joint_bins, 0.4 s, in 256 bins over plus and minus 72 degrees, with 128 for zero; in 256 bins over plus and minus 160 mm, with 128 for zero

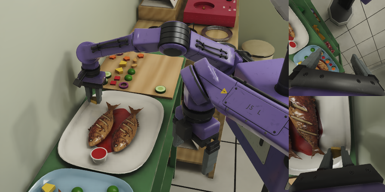R joints 126 -8 -39 76 61 -77 100, 574 -405 49, 0 0 -100, 89 -45 0, 28. L joints 155 41 62 111 -3 -114 119, 370 140 265, 0 0 -100, -37 93 0, 94. Torso joints 769. Base. Camera 589 638 844, -16 -78 -61, -98 21 0

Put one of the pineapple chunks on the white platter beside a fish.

125 129 129 128 127 132 126 73 128 128 128 128 128 128 128 255 128 128 128 128
